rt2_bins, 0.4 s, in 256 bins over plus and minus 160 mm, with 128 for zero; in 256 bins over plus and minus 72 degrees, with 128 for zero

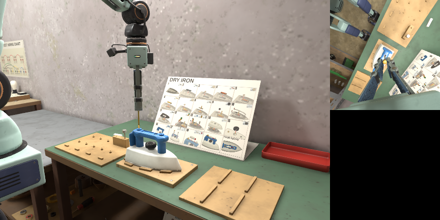R 425 -86 1050, -2 1 -100, 68 73 -1, 13. Base. Camera -101 -629 1204, 75 62 -23, 63 -78 -2

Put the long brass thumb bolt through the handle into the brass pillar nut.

0 128 130 126 128 126 128 255 128 128 128
